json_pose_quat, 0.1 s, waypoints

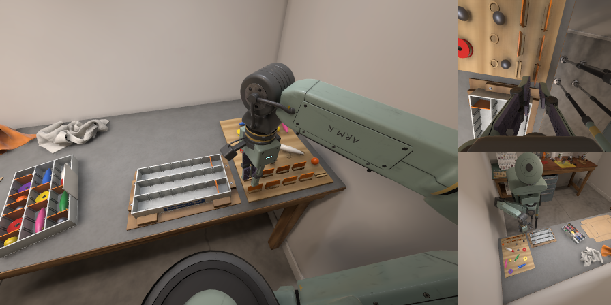R 485 -147 882, 0 0 -100, -98 -17 0, 16. Base. Head -14 46. Camera 234 -20 1261, 67 -17 -72, -24 -97 0
{"arm": {"position": [0.485, -0.147, 0.882], "rotation": [0.002, -0.766, 0.643, 0.002], "gripper": 0.016}, "base": [0.000, 0.000, 0.000], "head": [-0.245, 0.803]}

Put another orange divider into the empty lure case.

{"arm": {"position": [0.483, -0.159, 0.869], "rotation": [0.002, -0.716, 0.698, 0.002]}, "base": [0.000, 0.000, 0.001], "head": [-0.232, 0.796]}
